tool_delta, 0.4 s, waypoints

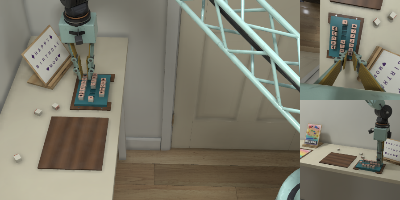R -235 992 1159, 0 100 0, -100 0 2, 22. Base. Camera 1035, 1 70 71, 100 -1 0

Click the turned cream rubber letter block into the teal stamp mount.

R501501493500500500510 B500500500
